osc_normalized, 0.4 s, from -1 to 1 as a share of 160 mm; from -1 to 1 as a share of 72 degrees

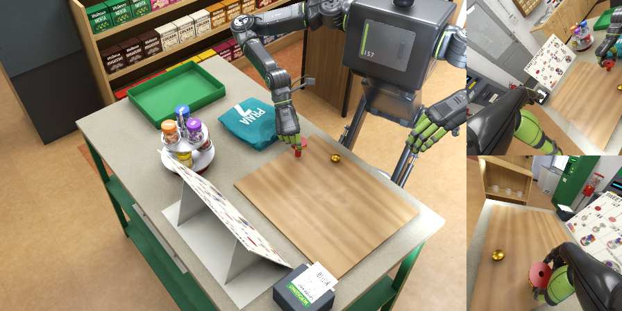R 401 -125 912, -15 21 -97, 79 61 1, 31, tips 15 13 124, 15 76 125, 7 43 70, -10 40 62, -21 39 57. L 466 271 1202, -1 0 -100, -77 64 1, 96, tips 15 12 123, 21 -106 124, 4 -106 125, -13 -107 122, -28 -104 102. Base. Camera 1328 368 1955, -53 -44 -73, -60 80 -6

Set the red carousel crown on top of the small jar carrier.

[0.176, -0.305, 0.326, -0.001, -0.001, -0.157, 0.66, 0.000, 0.000, 0.000, 0.000, 0.000, 0.000, 0.000, 0.000, -0.017, 0.000, -0.001, -0.008, -0.003, 0.003, -0.018, 0.000, 0.000, 0.000, 0.000, 0.000, 0.000, -1.00, 0.000, 0.000, 0.000, 0.000, 0.000, 0.000, 0.000, 0.000, 0.000, 0.000, 0.000, 0.000, 0.000, 0.000, 0.000, 0.000, 0.000, 0.000]
